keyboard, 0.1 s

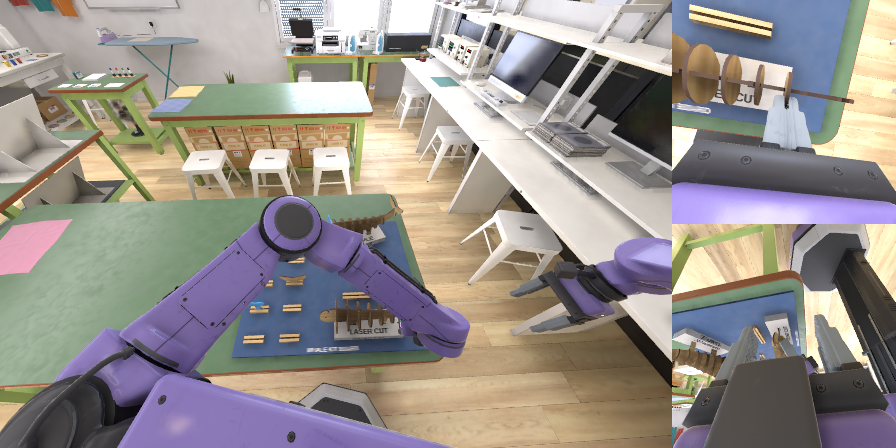R 443 519 193, -42 91 -2, 4 0 -100, 70. L 194 633 210, -2 92 39, 100 0 4, 3. Base. Camera 762, 0 75 66, 100 0 0

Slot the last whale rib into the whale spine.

L> a1 f2 x3
